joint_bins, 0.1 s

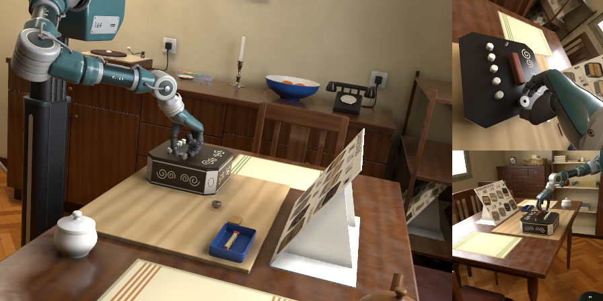R joints 47 51 -72 106 62 -46 -4, 483 -88 882, 0 -2 -100, 56 83 -2, 30, tips 15 24 124, 24 69 125, 6 69 126, -10 40 66, -22 39 59. Torso joints 787. Base. Camera 1114 -1374 1321, -35 89 -28, 91 40 13

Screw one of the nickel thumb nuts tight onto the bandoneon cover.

133 124 127 116 161 118 77 81 128 128 128 128 128 128 128 128 128 128 128 128 128 128 128 128 128 128 128
